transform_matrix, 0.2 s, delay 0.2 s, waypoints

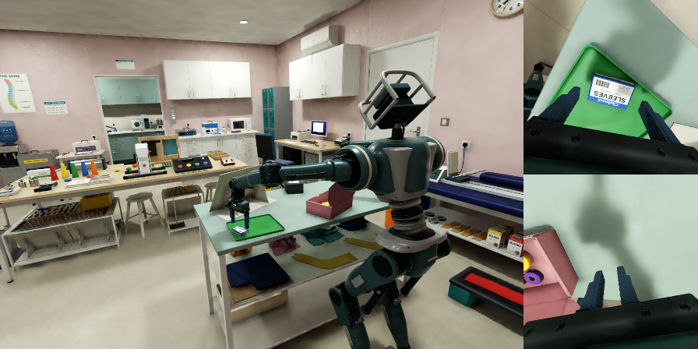R 523 -235 143, -13 -5 -99, 34 -94 0, 22. L 430 567 55, 0 1 -100, 94 35 0, 95. Base. Camera -675 944 609, 88 -41 -26, -43 -90 -5
right matrix: 0.931 0.341 -0.130 0.523 0.338 -0.940 -0.045 -0.235 -0.138 -0.002 -0.990 0.143; gripper: 0.022
left matrix: -0.353 0.936 -0.003 0.430 0.936 0.353 0.006 0.567 0.007 0.000 -1.000 0.055; gripper: 0.095
base: 0.000 0.000 0.000

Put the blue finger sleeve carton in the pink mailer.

right matrix: 0.931 0.341 -0.131 0.523 0.338 -0.940 -0.045 -0.235 -0.138 -0.002 -0.990 0.142
left matrix: -0.298 0.955 -0.003 0.430 0.954 0.298 0.006 0.567 0.006 -0.001 -1.000 0.024; gripper: 0.080
